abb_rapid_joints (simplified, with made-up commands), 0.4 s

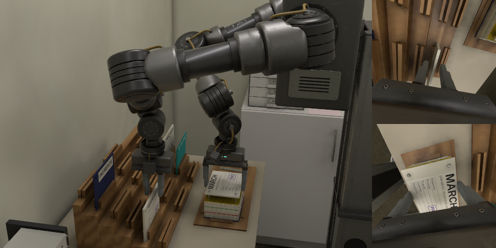R joints 70 -11 -121 105 -69 -26 -64, 271 8 97, -1 -1 -100, 100 1 -1, 104. L joints 81 19 -118 100 -61 -14 80, 453 157 134, 0 0 -100, -100 -2 0, 28. Torso joints 923. Base. Camera 101 1290 830, 21 -90 -38, -98 -22 0
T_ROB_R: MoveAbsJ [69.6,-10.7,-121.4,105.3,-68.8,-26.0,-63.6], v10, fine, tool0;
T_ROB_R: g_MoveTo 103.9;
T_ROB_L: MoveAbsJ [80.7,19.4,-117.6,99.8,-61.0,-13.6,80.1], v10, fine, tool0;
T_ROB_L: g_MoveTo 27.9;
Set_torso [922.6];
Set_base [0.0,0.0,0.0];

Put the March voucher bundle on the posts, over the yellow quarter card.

T_ROB_R: MoveAbsJ [67.5,-10.5,-122.8,102.4,-66.9,-27.3,-66.5], v50, fine, tool0;
T_ROB_R: g_MoveTo 94.0;
T_ROB_L: MoveAbsJ [80.7,19.4,-117.6,99.9,-61.0,-13.7,80.2], v10, fine, tool0;
